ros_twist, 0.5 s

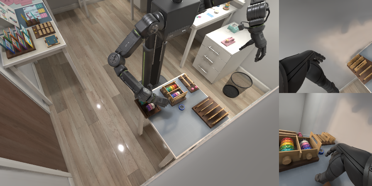R 424 -294 70, -5 42 -90, 78 58 23, 40, tips 13 4 104, 13 75 106, 5 37 62, -8 34 55, -18 33 50. L 561 91 437, 0 0 -100, -100 0 0, 81, tips 13 10 103, 18 -89 104, 3 -90 105, -11 -90 102, -24 -88 86. Base. Camera 760 -721 986, -45 29 -84, 53 85 1

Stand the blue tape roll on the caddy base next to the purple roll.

right_twist: {linear: {x: 0.079, y: 0.110, z: -0.026}, angular: {x: -0.54, y: -0.51, z: 0.86}}
right_gripper: {position: 0.039}
right_thumb: {thumb_x: 0.000, thumb_y: 0.000, thumb_z: 0.000}
right_index: {index_x: 0.000, index_y: 0.000, index_z: 0.000}
right_middle: {middle_x: 0.000, middle_y: 0.000, middle_z: 0.000}
right_ring: {ring_x: 0.000, ring_y: -0.002, ring_z: 0.000}
right_little: {little_x: 0.000, little_y: 0.000, little_z: 0.000}
left_twist: {linear: {x: 0.000, y: 0.000, z: 0.000}, angular: {x: 0.00, y: 0.00, z: 0.00}}
left_gripper: {position: 0.081}
left_thumb: {thumb_x: 0.000, thumb_y: 0.000, thumb_z: 0.000}
left_index: {index_x: 0.000, index_y: 0.000, index_z: 0.000}
left_middle: {middle_x: 0.000, middle_y: 0.000, middle_z: 0.000}
left_ring: {ring_x: 0.000, ring_y: 0.000, ring_z: 0.000}
left_little: {little_x: 0.000, little_y: 0.000, little_z: 0.000}
cmd_vel: {linear: {x: 0.000, y: 0.000}, angular: {z: 0.000}}
